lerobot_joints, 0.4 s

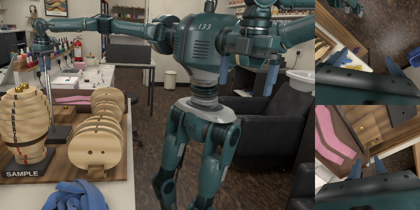R joints 102 62 -114 41 -76 86 -154, 480 -628 1072, 1 0 -100, 76 65 1, 38. L joints 10 114 8 130 -61 88 -141, 292 335 1191, 0 0 -100, 0 100 0, 110. Torso joints 497. Base. Camera 825 606 1324, -64 -69 -34, -75 66 6
{"right_j1.pos": 101.8, "right_j2.pos": 61.9, "right_j3.pos": -113.5, "right_j4.pos": 40.5, "right_j5.pos": -76.2, "right_j6.pos": 85.5, "right_j7.pos": -153.5, "right_grip.pos": 34, "left_j1.pos": 9.6, "left_j2.pos": 113.6, "left_j3.pos": 7.7, "left_j4.pos": 130.2, "left_j5.pos": -60.9, "left_j6.pos": 87.9, "left_j7.pos": -140.7, "left_grip.pos": 100, "t1.pos": 497.3, "forward.pos": 0.0, "left.pos": 0.0, "turn_left.pos": 0.0}

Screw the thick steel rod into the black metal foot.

{"right_j1.pos": 100.7, "right_j2.pos": 62.0, "right_j3.pos": -113.3, "right_j4.pos": 40.5, "right_j5.pos": -75.9, "right_j6.pos": 84.5, "right_j7.pos": -153.6, "right_grip.pos": 34, "left_j1.pos": 9.6, "left_j2.pos": 113.6, "left_j3.pos": 7.7, "left_j4.pos": 130.2, "left_j5.pos": -60.9, "left_j6.pos": 87.9, "left_j7.pos": -140.7, "left_grip.pos": 100, "t1.pos": 497.3, "forward.pos": -0.1, "left.pos": 0.0, "turn_left.pos": 0.0}
